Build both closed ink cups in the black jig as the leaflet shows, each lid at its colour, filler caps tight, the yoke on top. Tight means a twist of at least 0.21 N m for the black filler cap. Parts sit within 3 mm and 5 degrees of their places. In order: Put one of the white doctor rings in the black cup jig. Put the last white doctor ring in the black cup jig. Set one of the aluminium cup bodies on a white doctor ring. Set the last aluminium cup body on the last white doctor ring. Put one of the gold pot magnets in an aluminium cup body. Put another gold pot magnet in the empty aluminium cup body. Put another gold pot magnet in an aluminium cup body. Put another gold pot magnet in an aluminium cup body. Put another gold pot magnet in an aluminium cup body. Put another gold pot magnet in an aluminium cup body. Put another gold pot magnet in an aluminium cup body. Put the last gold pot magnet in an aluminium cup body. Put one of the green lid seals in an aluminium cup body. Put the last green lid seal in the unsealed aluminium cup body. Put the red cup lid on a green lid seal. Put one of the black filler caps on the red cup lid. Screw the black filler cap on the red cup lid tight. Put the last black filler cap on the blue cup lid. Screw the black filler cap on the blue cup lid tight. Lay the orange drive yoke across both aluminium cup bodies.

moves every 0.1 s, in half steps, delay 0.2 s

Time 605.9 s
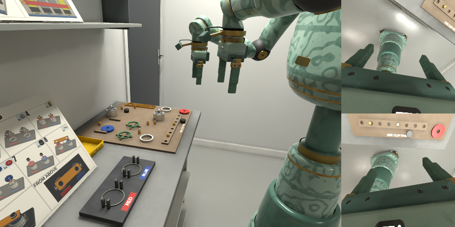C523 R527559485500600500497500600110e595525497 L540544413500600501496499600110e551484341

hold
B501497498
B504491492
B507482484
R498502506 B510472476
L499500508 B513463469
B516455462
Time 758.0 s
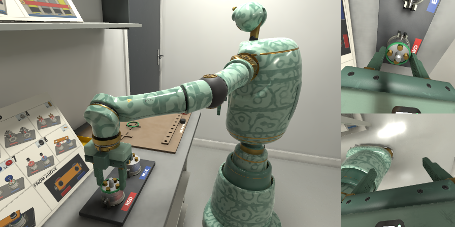C523 R586644605500600500523500597110e647616578 L458605371500600500597500476057e526544397

hold
L500500500
hold
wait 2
L500480500
L500462504
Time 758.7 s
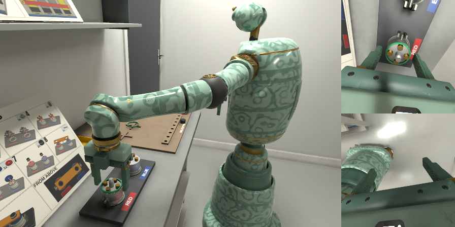C523 R586644605500600500523500597110e647616578 L458605371500600500597500476073e526544397

L501448524500496500500
L500446552500492500500
L498460582500488500500
L497480605501484498500
L497494616501482498500
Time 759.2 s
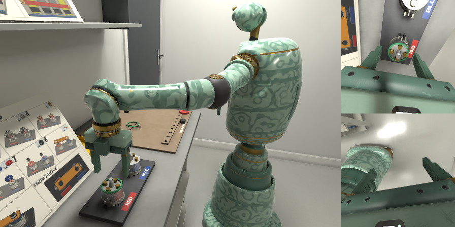C523 R586644605500600500523500597110e647616578 L458596376499600500598501478073e528543395

L496500618501482498500
L498502618503484499500
L499500621503484499500
L499500621503482499500
L497502620503482499500
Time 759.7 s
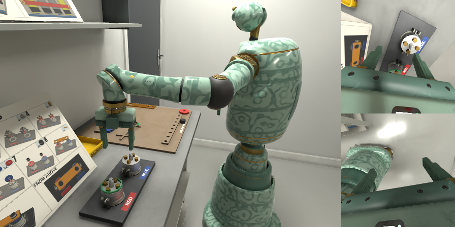C523 R586644605500600500523500597110e647616578 L457593404499600499600501493073e529543395

L497502620503482499500
L497502620501484498500
L498500618501484498500
L498502618500482500500e448482541
Re501500503 L496500618502482501500e448476547
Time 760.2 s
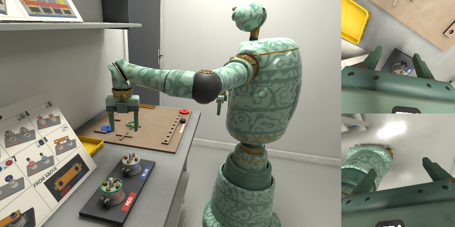C523 R586644605500600500523500597110e647616578 L456594434500600500600500509073e520541400

L497500616502484501500
L497504616500484500500
L497510616500484500500
L497524611502482501500
L498536603502482501500
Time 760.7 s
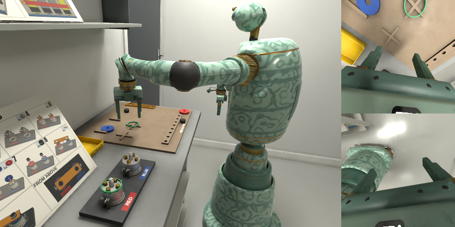C523 R586644605500600500524500597110e647616578 L455594465500600499597500524073e506536414

L498552577502486501500
L499560549502488501500
L500554522
L500538504502496501500
L501520498
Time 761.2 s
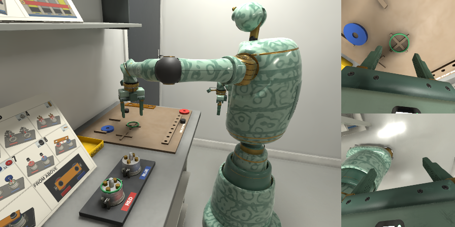C523 R586644605500600500523500597110e647616578 L454605488500600500593500538073e496537430

L501506498
L500500500500500500500
hold
hold
L498510499
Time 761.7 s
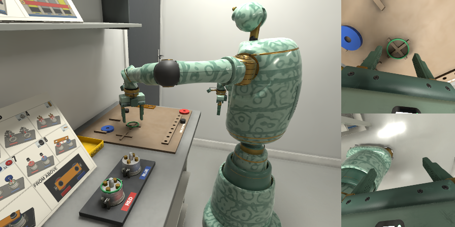C523 R586644605500600500523500597110e647616578 L454610489500600500592500539073e495539431

L498520499
L498524499
L500518500e498500506
L502510501
L500504500
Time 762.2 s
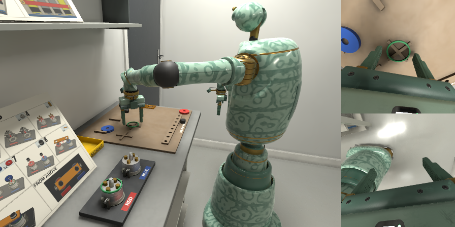C523 R586644605500600500523500597110e647616578 L454614489500600500592500539073e495541431

hold
L500500500
L502498501500500500460
L502498501500500500460
L500498500500500500460
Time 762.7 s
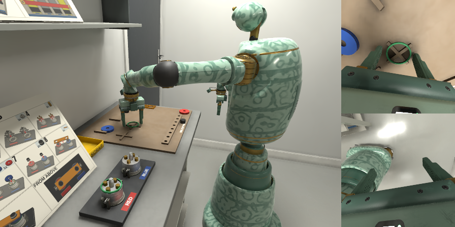C523 R586644605500600500523500597110e647616578 L454615489500600500592500539073e495540432

L501500498500500500490
L501500498500500500490
L500500500500500500490
L500498500
hold
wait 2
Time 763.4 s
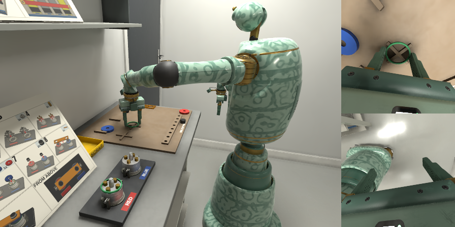C523 R586644605500600500523500597110e647616578 L454615489500600500592500539056e495540432

hold
L500484500
L502464496500504500500
L504444486500508500500
L507436468500512500500
L509436443500518500500
L512446420500520500500
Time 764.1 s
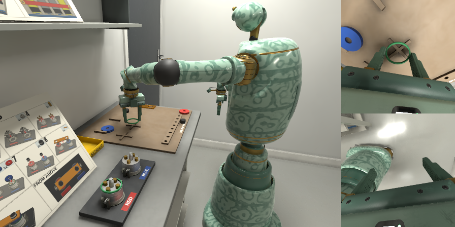C523 R586644605500600500523500597110e647616578 L454611489500600500593500538056e496538430

L516460405499520497500
L517474397499520497500
L516484394498522499500
L516490394500522500500
L517492392498520499500
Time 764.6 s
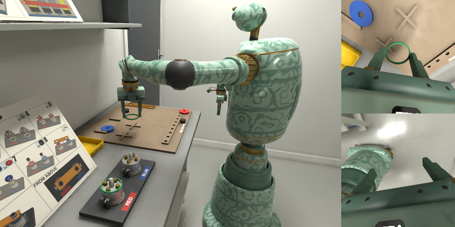C523 R586644605500600500523500597110e647616578 L457596468500600500598500521056e506537414

L515494391498520499500
L515494393498520499500
L516494394500520500500
L516494394500520500500
L517496392498522499500e553518472
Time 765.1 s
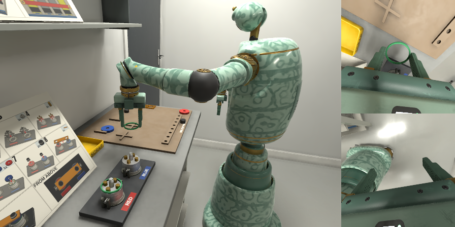C523 R586644605500600500523500597110e647616578 L461594443500600500600500504056e522541399

L515496393498520499500e548522479
L515500398498520499500e542522483
L514510410499518502500
L511522427499516502500
L507530457
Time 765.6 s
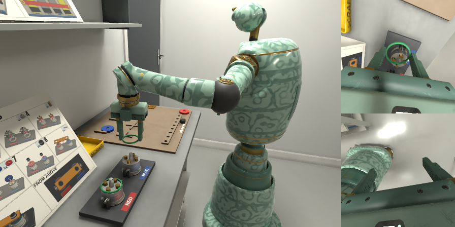C523 R586644605500600500523500597110e647616578 L465593412500600500599500483056e535546392

L503530484498506499500
L501522498
L499512502
hold
L500500500
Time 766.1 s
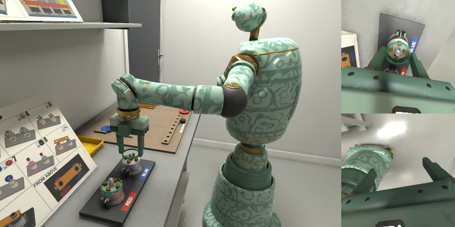C523 R586644605500600500523500597110e647616578 L466600402500600499597500475056e538548391

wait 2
L501502498
hold
L501504498
L500506500
L500510500
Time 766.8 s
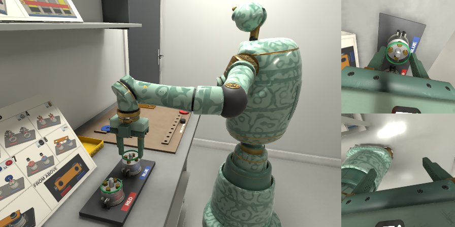C523 R586644605500600500523500597110e647616578 L466601402500600499597500475056e538548391

L500512500
L502512501
L502512501
L500510500
hold
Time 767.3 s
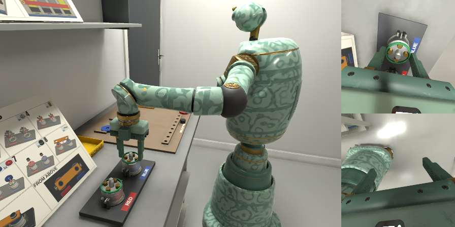C523 R586644605500600500523500597110e647616578 L466603402500600499597500475056e538548391

hold
hold
L500502500500500500517
hold
hold
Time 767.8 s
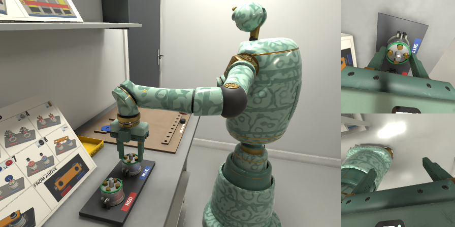C523 R586644605500600500523500597110e647616578 L466605402500600499597500475056e538548391

hold
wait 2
L500482500
L503464503
L510448517
L517444537e507502499
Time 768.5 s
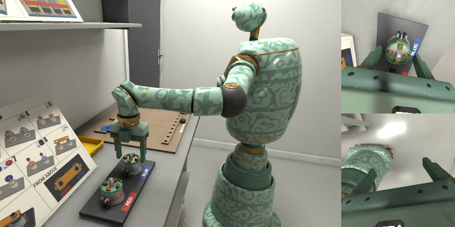C523 R586644605500600500523500597110e647616578 L466604402500600499597500475073e538548391

L526458567
L534478590
L540492601
L543498605
L543502605e486496507
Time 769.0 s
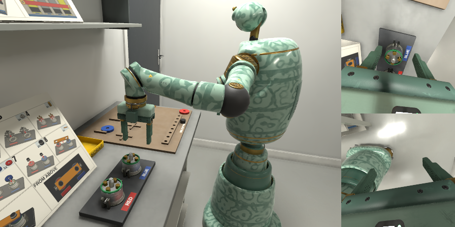C523 R586644605500600500523500597110e647616578 L470593412499600499597501475073e540547390

L542502607e477496508
L542500607e466492514
L543500605
L543500605
L541500604
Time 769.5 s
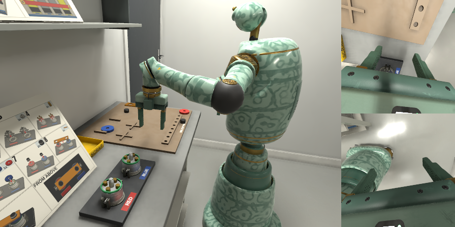C523 R586644605500600500523500597110e647616578 L482593441499600499597501475073e535545392

L541500604
L543502605
L543500605
L543500605e422476571
L543500605e424470579
